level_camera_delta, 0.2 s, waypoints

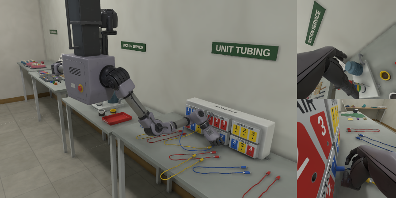R 452 703 1286, 46 85 26, 33 11 -94, 9, tips 15 29 108, 22 63 109, 5 43 74, -11 40 67, -27 38 59. L -362 431 1978, -18 94 30, -60 14 -79, 96, tips 15 12 123, 26 -105 124, 5 -106 125, -16 -106 122, -40 -102 103. Base. Camera 730, 0 31 95, 100 -1 0

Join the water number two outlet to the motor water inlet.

R500500500500500500496t500504500i499495500m500500500r500500500l500500500 L500500500 B500500500
